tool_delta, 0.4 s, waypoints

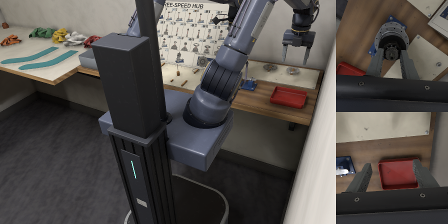R 488 521 1030, 0 100 0, 86 0 -51, 72. L 252 493 1112, 0 100 0, 4 0 100, 29. Base. Camera 1501, -5 58 81, 100 9 0

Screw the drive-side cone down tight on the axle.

R500500500 L500500500499500468471 B500500500
